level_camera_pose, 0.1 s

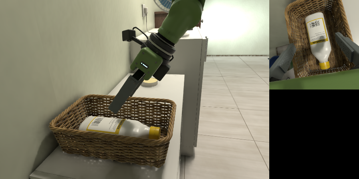R -38 189 402, -59 80 7, 27 11 96, 104. Camera 320, -2 39 92, 100 6 0
R490547350441580507527511596104

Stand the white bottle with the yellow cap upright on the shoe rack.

R487558351441580508527510596104
